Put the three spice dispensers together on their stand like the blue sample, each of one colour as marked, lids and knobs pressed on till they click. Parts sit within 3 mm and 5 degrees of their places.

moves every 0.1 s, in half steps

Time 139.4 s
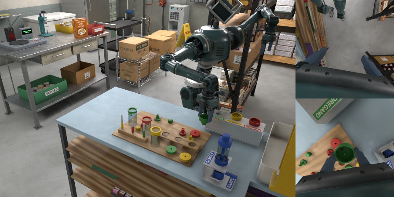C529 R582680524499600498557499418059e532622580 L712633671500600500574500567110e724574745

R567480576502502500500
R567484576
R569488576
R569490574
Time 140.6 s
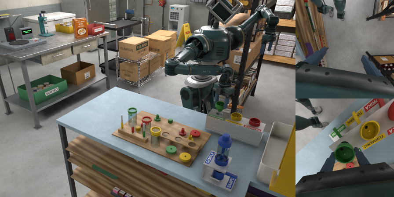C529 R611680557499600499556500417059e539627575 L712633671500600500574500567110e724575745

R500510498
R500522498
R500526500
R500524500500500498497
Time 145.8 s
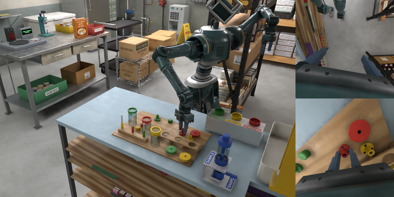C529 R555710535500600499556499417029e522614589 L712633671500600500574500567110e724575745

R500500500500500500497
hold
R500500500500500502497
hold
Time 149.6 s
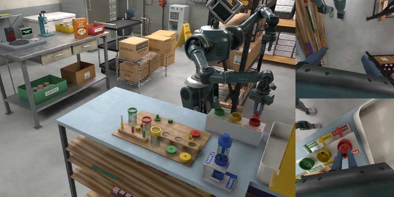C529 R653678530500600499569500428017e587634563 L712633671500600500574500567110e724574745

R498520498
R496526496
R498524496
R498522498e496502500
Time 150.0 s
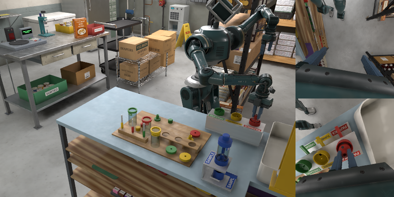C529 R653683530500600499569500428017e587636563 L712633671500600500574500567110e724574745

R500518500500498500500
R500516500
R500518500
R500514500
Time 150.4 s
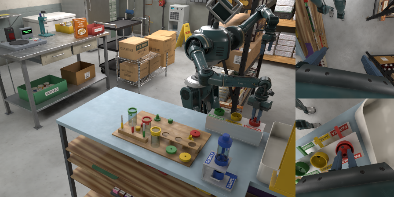C529 R653687530500600499570500429017e586637563 L712633671500600500574500567110e724575745

hold
hold
R500502500500500500512
hold
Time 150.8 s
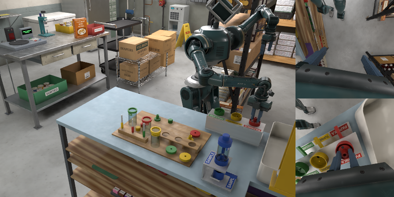C529 R653687530500600499570500429028e586637563 L712633671500600500574500567110e724574745

hold
hold
R498482500
R494452500
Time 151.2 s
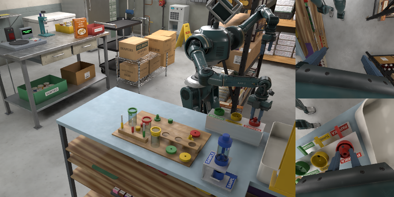C529 R652685530500600499570500429029e586637563 L712633671500600500574500567110e724574745

R474440498
R439450492
R411472487500498500500
R399494488
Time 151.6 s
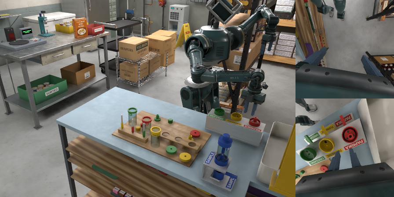C529 R641676528500600499570499429029e576633563 L712633671500600500574500567110e724574745

R395508488502496502500
R395514488e411488519
R397516486500498500500
R397520488500498500500
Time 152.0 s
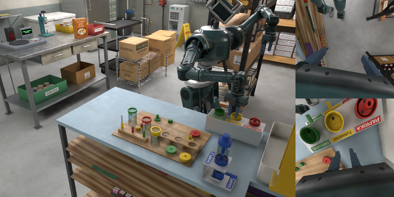C529 R616679525500600499572499431029e556631566 L712633671500600500574500567110e724575745

R397522488500498500500
R399526488500496500500
R399528488
R401532488500498500500
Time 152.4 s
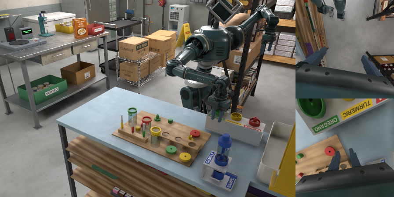C529 R596683523500600499573499432029e541628573 L712633671500600500574500567110e724575745

R401534488500498500500
R403534488
R403534488500498500500
R403534488500496500500
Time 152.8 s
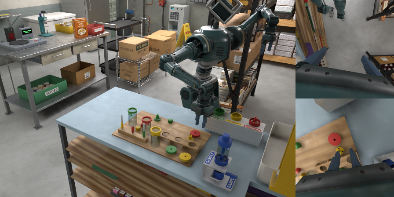C529 R572692520500600499575499434029e531623580 L712633671500600500574500567110e724575745

R419540491
R450548495
R478542497
hold
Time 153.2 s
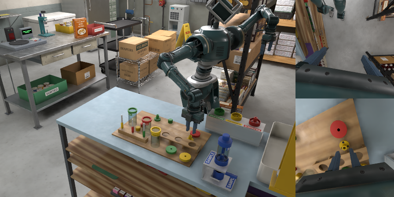C529 R563699519500600498575499434029e529622582 L712633671500600500574500567110e724575745

R500504500
hold
hold
R502518502
R502536504502500500500
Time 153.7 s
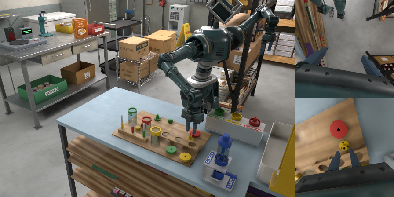C529 R563701519500600498575499434029e529622582 L712633671500600500574500567110e724574745

R500544504
R500540502
R500530500
R500516500
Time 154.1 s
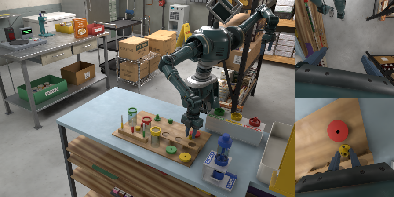C529 R563710519500600499575500434029e531625580 L712633671500600500574500567110e724574745

hold
hold
R500500500500500500497
hold
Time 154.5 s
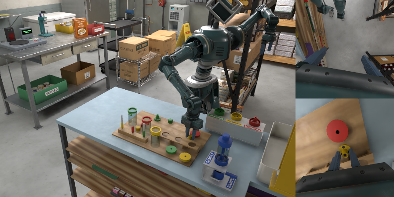C529 R563710519500600499575500434028e531626580 L712633671500600500574500567110e724574745

R500500500500500500497
R500500500500500500497
R500500500500500500497
R500500500500500500497
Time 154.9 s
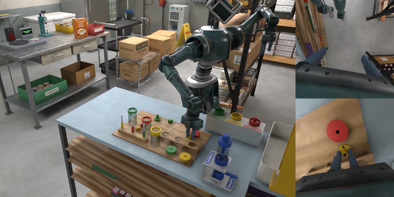C529 R563710519500600499575500434022e531626580 L712633671500600500574500567110e724574745

R500500500500500500497
R500500500500500500497
R500500500500500500497
hold
R500494500500500500497
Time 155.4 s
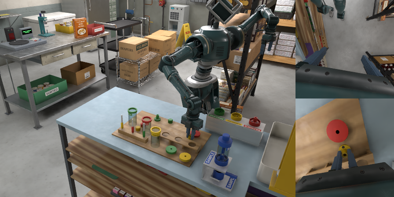C529 R563710519500600499575500434018e531626580 L712633671500600500574500567110e724574745

R500468500
R504438500
R518420505
R539416514500498500500
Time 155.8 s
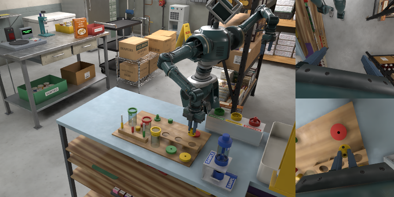C529 R565699520500600499575499434017e529622582 L712633671500600500574500567110e724574745

R559428521
R576442528500498502500
R586454531
R592458531500498500500
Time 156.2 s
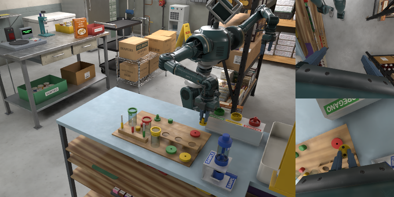C529 R580686525499600499576500435017e531622581 L712633671500600500574500567110e724574745

R592462531
R592466533e536516472
R594472532500498500500e546512467
R596476532e552518467
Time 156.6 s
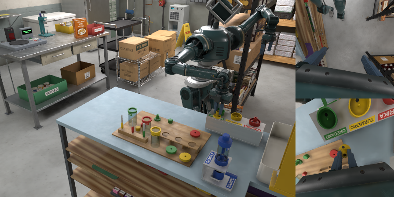C529 R603678533499600499577500436017e539626575 L712633671500600500574500567110e724575745

R596480534502498500500
R596482534
R596484532500498498500
R590490531
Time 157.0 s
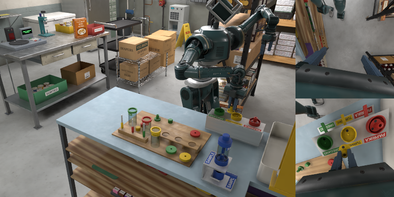C529 R624674540500600500578500437017e553631568 L712633671500600500574500567110e724575745

R568510524500498498500
R541530516
R518526507
hold
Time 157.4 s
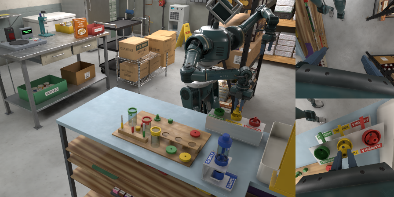C529 R631678543500600500578500438017e561634566 L712633671500600500574500567110e724575745

hold
hold
R500508500
R502518500
R502524500
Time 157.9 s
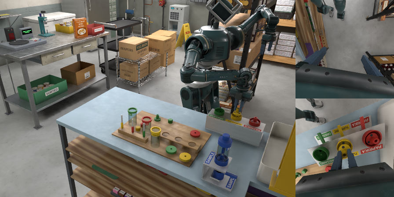C529 R632681543500600500578500438017e561635566 L712633671500600500574500567110e724575745

R502524500
R500520500
R500516500
R500518500
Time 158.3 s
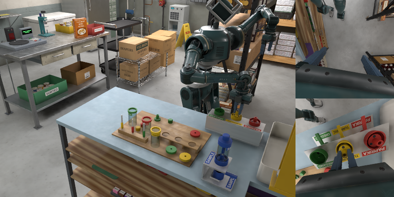C529 R632685543500600500578500438017e561636566 L712633671500600500574500567110e724575745

R502518500
R500512500
hold
hold
R500504500500500502512
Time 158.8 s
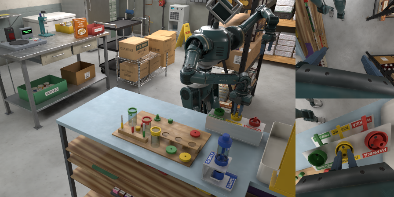C529 R632687543500600500578499438017e561637566 L712633671500600500574500567110e724575745

hold
hold
hold
R498482500
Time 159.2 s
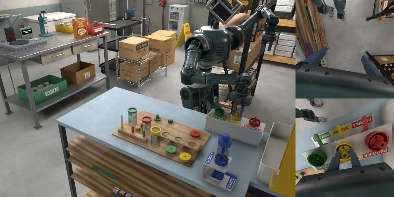C529 R632687543499600500578500438029e561637566 L712633671500600500574500567110e724575745

R494452500
R474436506
R439446516
R411468521
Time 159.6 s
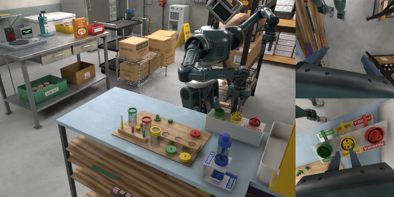C529 R628678544500600499578500438029e555633567 L712633671500600500574500567110e724575745

R399494526
R397506528
R397510528
R397512526
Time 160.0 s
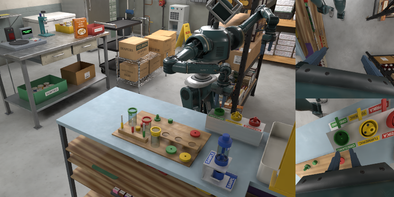C529 R604676550500600499578500438029e534624578 L712633671500600500574500567110e724575745

R395512526
R395512528
R395514528e441434584
R397518526e453444583
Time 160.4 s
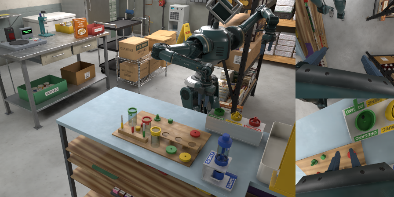C529 R581679556500600499578500438029e519609595 L712633671500600500574500567110e724574745

R399520526
R399524526
R401526526
R399528526
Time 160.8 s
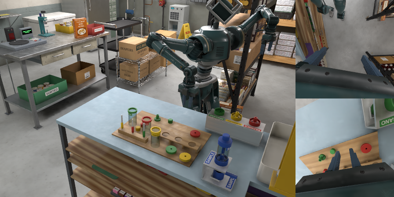C529 R559684562500600499578499438029e512598611 L712633671500600500574500567110e724575745

R399526526e488476561
R399526526e489484557
R401528524e493488549
R401528524e495492542
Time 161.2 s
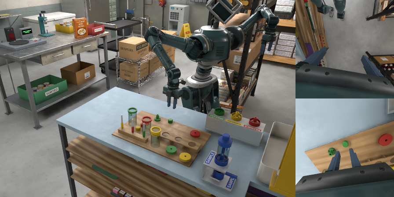C529 R537690567500600499578500438029e510594624 L712633671500600500574500567110e724575745

R403528526e494498538
R419534521
R449544513500500500500
R476538505
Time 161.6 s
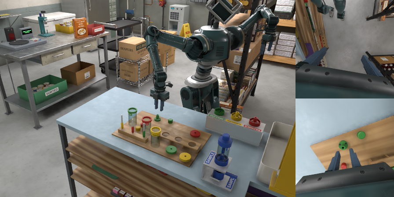C529 R520697572500600498578499438029e509595629 L712633671500600500574500567110e724574745

R492520500
R500504500
hold
hold
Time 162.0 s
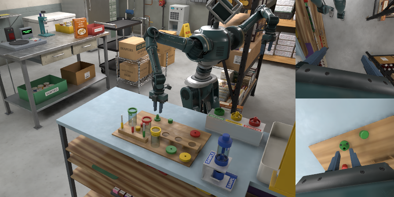C529 R519700572499600499578500438029e509596627 L712633671500600500574500567110e724574745

R500516502
R498534502502500498500
R500544500
R500542500500500500500
